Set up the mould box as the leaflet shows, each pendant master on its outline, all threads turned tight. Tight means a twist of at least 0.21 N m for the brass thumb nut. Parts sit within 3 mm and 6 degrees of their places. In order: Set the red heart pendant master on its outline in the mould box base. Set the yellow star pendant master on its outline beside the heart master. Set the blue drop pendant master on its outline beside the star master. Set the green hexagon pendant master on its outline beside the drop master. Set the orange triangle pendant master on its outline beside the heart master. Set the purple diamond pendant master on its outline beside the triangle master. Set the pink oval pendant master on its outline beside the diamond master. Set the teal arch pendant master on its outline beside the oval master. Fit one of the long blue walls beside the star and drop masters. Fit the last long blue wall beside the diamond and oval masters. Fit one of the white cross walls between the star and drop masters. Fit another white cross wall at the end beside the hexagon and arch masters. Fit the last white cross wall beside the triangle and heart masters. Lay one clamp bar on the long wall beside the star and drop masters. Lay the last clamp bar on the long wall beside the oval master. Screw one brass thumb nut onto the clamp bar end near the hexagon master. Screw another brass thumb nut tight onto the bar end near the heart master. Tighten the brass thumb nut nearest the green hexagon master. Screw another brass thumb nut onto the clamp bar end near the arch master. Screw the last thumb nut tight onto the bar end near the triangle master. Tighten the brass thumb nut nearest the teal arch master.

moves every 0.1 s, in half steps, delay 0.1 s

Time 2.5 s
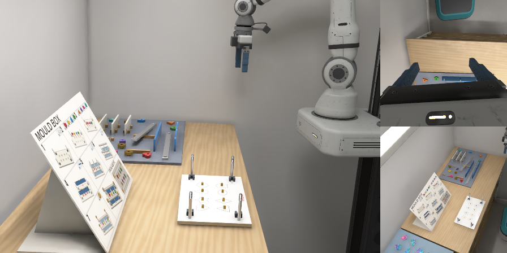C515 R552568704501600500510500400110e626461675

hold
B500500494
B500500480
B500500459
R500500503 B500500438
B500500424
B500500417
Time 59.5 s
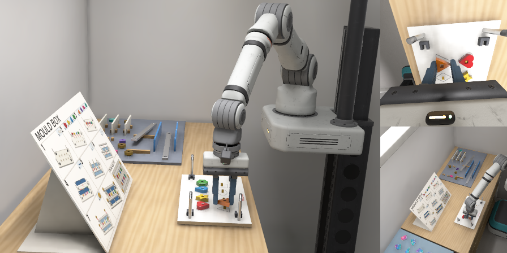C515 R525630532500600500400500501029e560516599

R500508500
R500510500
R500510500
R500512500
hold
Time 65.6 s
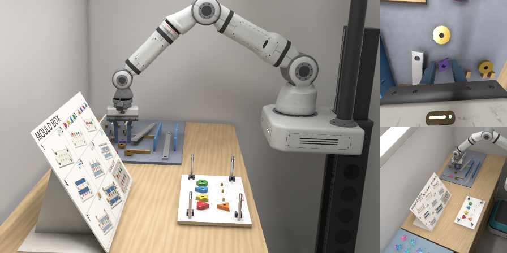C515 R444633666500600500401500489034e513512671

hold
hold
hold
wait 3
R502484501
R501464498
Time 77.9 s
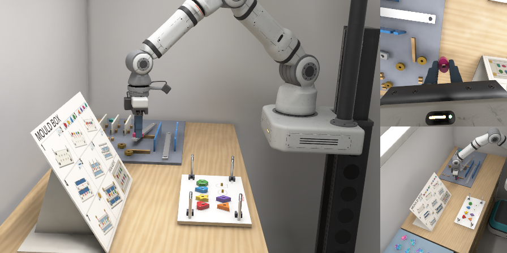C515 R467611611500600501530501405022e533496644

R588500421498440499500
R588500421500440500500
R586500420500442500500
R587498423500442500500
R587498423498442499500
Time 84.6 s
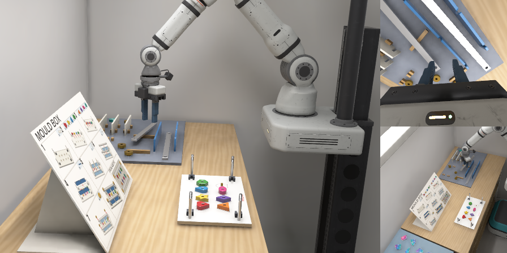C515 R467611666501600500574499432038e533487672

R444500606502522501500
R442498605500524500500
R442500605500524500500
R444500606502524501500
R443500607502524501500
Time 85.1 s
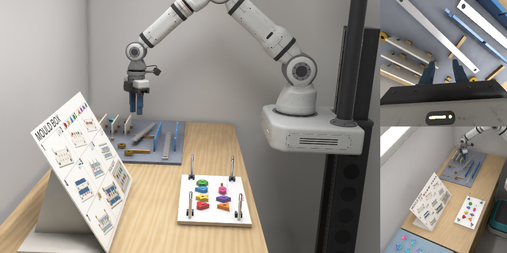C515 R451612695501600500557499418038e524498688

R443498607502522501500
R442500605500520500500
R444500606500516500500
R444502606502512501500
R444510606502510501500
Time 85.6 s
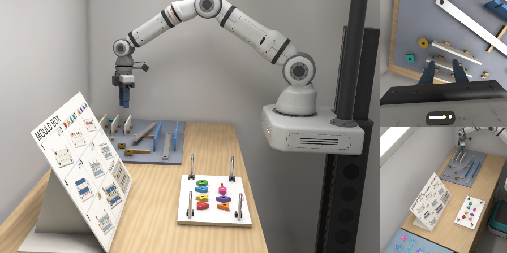C515 R436612722501600500542499409038e516513702

R445524599
R458554574500504500500
R473576548
R490574520
R495552506
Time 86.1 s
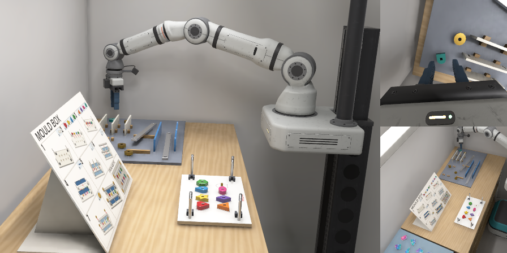C515 R426621740502600500538499408038e509535710

R500526500
hold
hold
hold
hold
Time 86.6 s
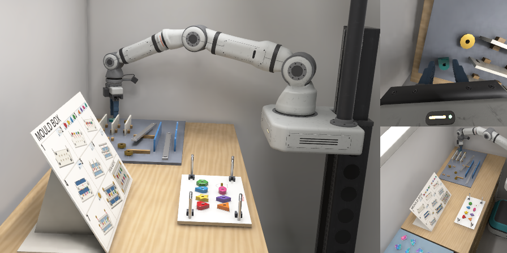C515 R426628740501600500538500408038e508540711

R498512499
R498524499500498500500
R498528499
R498520499
hold
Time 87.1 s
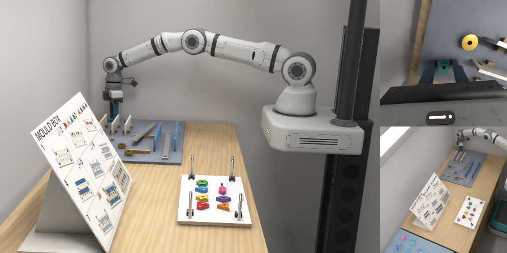C515 R425633740501600500539500408038e508542711

R500504500
hold
R502500501500500500462
hold
hold
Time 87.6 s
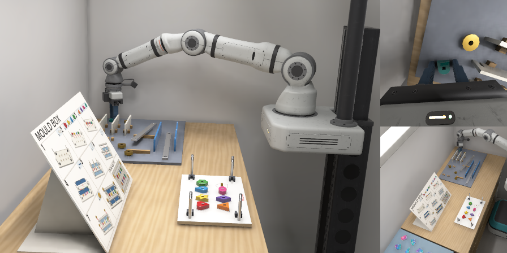C515 R425633740501600500539500408038e508543711

hold
hold
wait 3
R500484500
R501466498
R504438491
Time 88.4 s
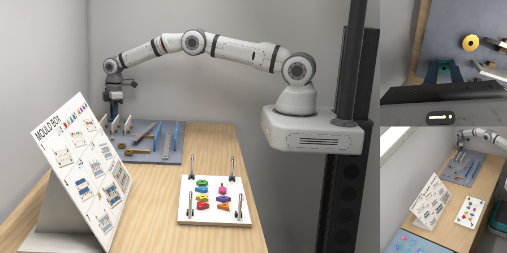C515 R425633740501600500539500408025e508543711

R514426475
R531438446
R550466418500502500500
R559488399
R561496398500504500500
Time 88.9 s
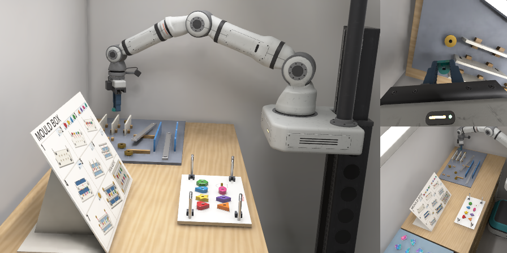C515 R431620731500600500539500408025e512523705

R561500398498506499500
R562500399498508499500
R562500396498508499500
R561498398500508500500
R561498398500508500500
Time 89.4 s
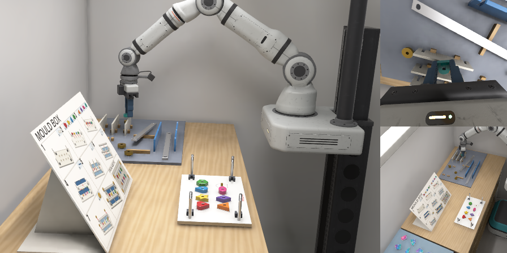C515 R448619703500600500533500406025e521501690

R561498398500510500500
R561500398498510499500
R561500398498510499500
R559500399498508499500
R561498398500508500500
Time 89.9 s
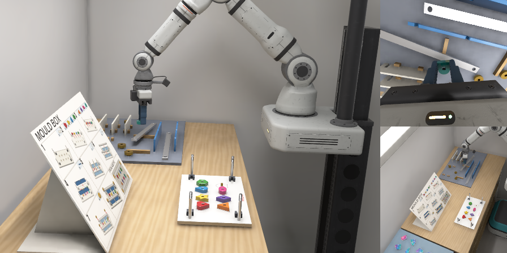C515 R463619678500600501525501403025e528492676

R561498398500510500500
R561500398498510499500
R559500399498508499500
R559500399498508499500
R561500398500510500500
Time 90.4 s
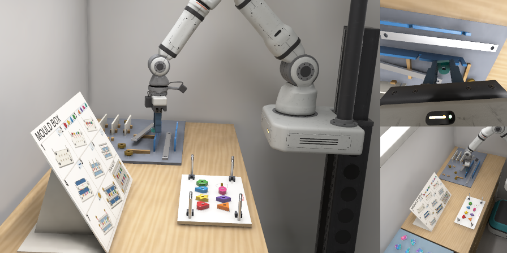C515 R478619653500600501518501402025e536486663

R561500398500510500500
R558498398498508499500
R559498399498508499500
R561500398498510499500
R561500398500510500500
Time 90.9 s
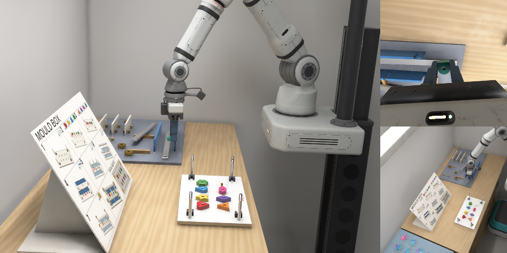C515 R492619630500600501511501401025e542484652

R561500398500508500500
R559500399498508499500
R561500398498508499500
R558498398498508499500
R561498398500508500500
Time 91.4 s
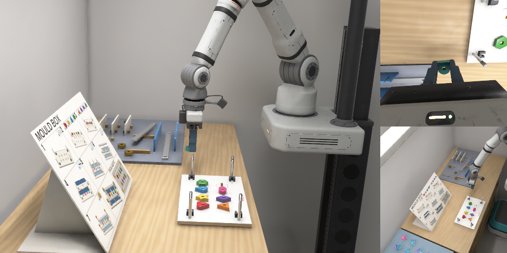C515 R507619605500600501503501400025e550484638

R559500399498508499500
R561502398
R557504400498502499500
R551522411499502502500
R542544429
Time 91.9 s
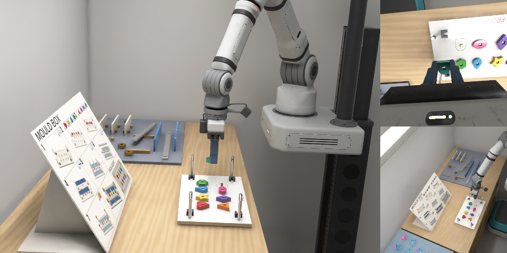C515 R522619580500600501498501400025e559487625

R526552457
R509544482
R501526498
hold
hold
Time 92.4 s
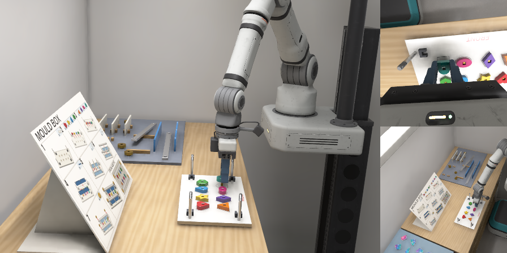C515 R529629570500600501497501400025e559495615

hold
hold
R502502501
R502504501
R500506500
R500506500
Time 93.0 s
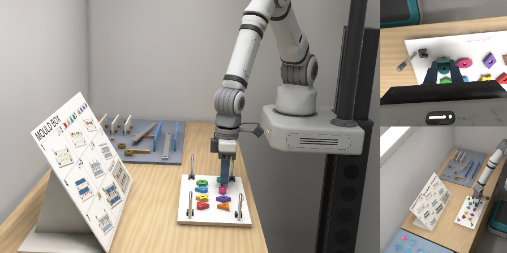C515 R529630570500600501497501400025e559495615

R500508500
R500510500
R500512500
R499512502
hold
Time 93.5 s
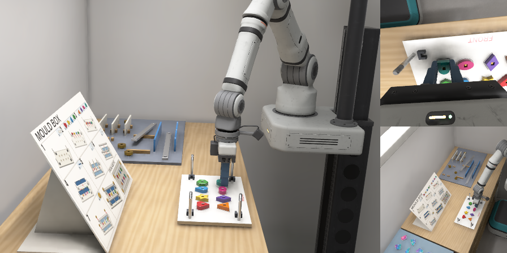C515 R529632570500600501497501400025e559496614

hold
R500502500500500500510
R500502500500500500507
hold
hold
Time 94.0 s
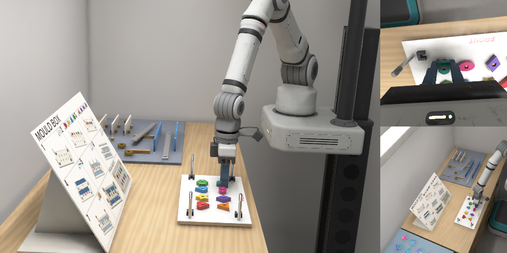C515 R529633570500600501497501400032e558497614

R500498500
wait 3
R500484500
R499464502
R493438515500498500500
R487426533501494498486
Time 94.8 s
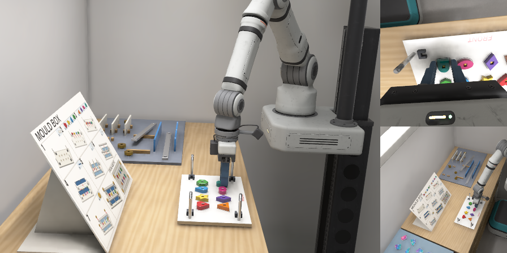C515 R528628570500600500497500400032e560493617

R473430562500484500500
R461448586500476500500
R452470605500464500500
R450484608501456498500
R450494611503452500500
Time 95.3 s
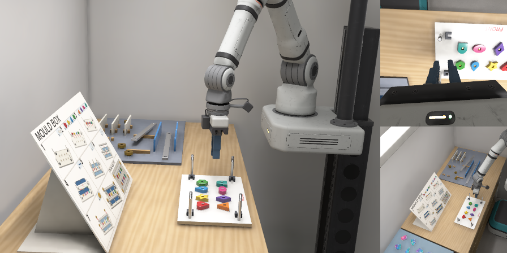C515 R520615589500600500517500402018e558482633

R450498611502450501500
R452500612502448501500
R450500611500448500500
R452500609500448500500
R452500609502450501500
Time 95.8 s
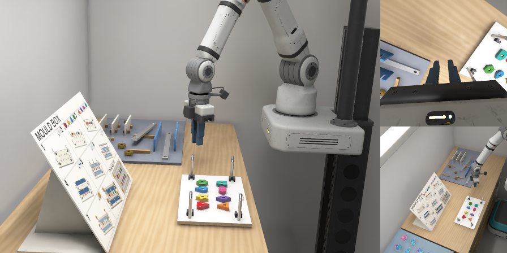C515 R508615613500600500554500416018e553480644

R450500611502448501500
R449500609502448501500
R449500609502448501500
R450500611502448501500
R450500611502448501500
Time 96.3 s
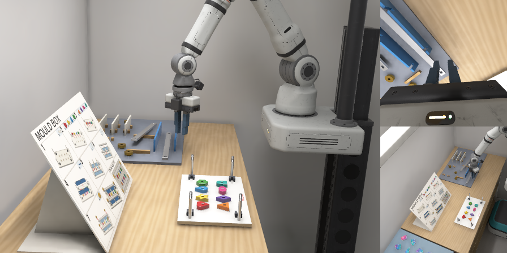C515 R494615643500600500587500450018e545479661

R449500609500450500500
R450500608500454500500
R452500609502458501500
R453506608502466501500
R455512599502476501500
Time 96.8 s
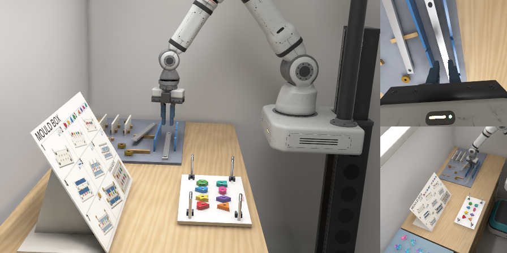C515 R483615668501600499599499485018e540482673

R466522570
R482526539502496501500
R495518514
hold
R500500500
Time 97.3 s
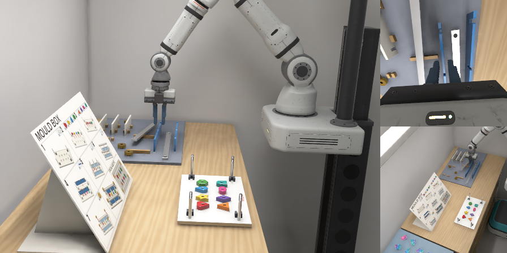C515 R476619683500600500600500496018e533487681

hold
hold
R500502480
R498508460
R496528449
R497546455
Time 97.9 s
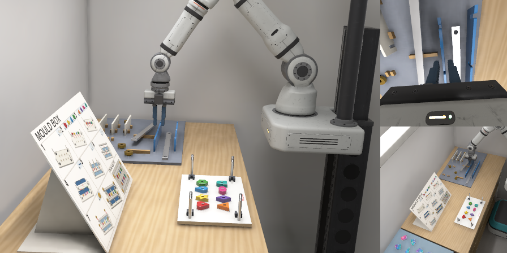C515 R476620679500600500600500496018e533487679

R499546472
R501532488
R501514498500500500500
hold
R499500502
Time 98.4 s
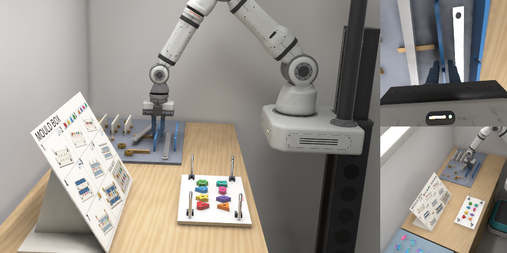C515 R476629673500600500600500496018e528492675

R500500500500500500482
hold
hold
hold
hold
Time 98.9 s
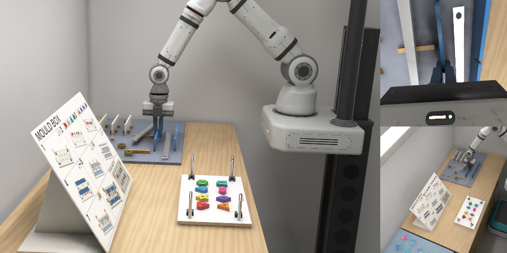C515 R475629673500600500600500496006e528492675

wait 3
R500484500
R500464500
R500436497
R503418490
R508406470
